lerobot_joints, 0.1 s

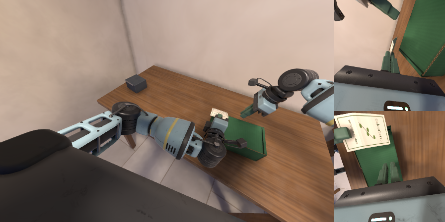R joints 109 35 -85 73 97 -78 -44, 613 -197 147, 4 29 -96, 99 -16 0, 8. L joints 89 5 -96 100 -13 -87 4, 550 -87 152, 97 -15 -21, -21 2 -98, 0. Torso joints 434. Base. Head 20 48. Camera 173 27 543, 63 23 -74, 34 -94 0
{"right_j1.pos": 108.5, "right_j2.pos": 35.4, "right_j3.pos": -85.2, "right_j4.pos": 73.4, "right_j5.pos": 97.2, "right_j6.pos": -78.4, "right_j7.pos": -44.0, "right_grip.pos": 8, "left_j1.pos": 89.3, "left_j2.pos": 5.0, "left_j3.pos": -96.2, "left_j4.pos": 99.7, "left_j5.pos": -13.3, "left_j6.pos": -87.1, "left_j7.pos": 3.7, "left_grip.pos": 0, "t1.pos": 433.8, "forward.pos": 0.0, "left.pos": 0.0, "turn_left.pos": 0.0, "pan.pos": 20.0, "tilt.pos": 47.9}

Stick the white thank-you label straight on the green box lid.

{"right_j1.pos": 108.6, "right_j2.pos": 35.5, "right_j3.pos": -85.2, "right_j4.pos": 73.6, "right_j5.pos": 97.2, "right_j6.pos": -78.4, "right_j7.pos": -43.9, "right_grip.pos": 8, "left_j1.pos": 89.3, "left_j2.pos": 5.0, "left_j3.pos": -96.2, "left_j4.pos": 99.8, "left_j5.pos": -13.4, "left_j6.pos": -87.2, "left_j7.pos": 3.7, "left_grip.pos": 0, "t1.pos": 433.8, "forward.pos": -6.2, "left.pos": -30.1, "turn_left.pos": 0.5, "pan.pos": 20.0, "tilt.pos": 47.9}
